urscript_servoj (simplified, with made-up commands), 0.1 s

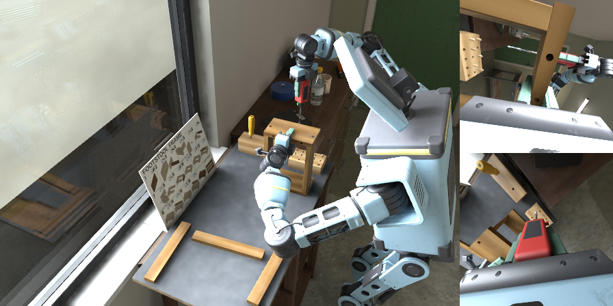R joints 140 44 -99 97 115 -100 81, 461 -236 1204, 0 1 -100, -46 -89 0, 42. L joints 77 36 -68 110 135 -26 25, 436 -50 1119, 0 -100 0, 0 0 100, 18. Torso joints 471. Base. Camera 39 1221 2078, 37 -69 -62, -90 -44 -4
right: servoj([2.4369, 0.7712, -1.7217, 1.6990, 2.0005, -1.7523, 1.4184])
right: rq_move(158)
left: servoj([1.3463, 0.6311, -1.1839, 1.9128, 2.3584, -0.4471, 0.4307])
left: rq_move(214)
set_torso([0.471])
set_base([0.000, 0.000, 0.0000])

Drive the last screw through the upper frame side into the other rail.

right: servoj([2.4447, 0.7656, -1.7152, 1.6854, 2.0069, -1.7658, 1.4148])
right: rq_move(181)
left: servoj([1.3458, 0.6319, -1.1845, 1.9141, 2.3587, -0.4457, 0.4322])
left: rq_move(255)
set_base([0.000, 0.000, 0.0001])
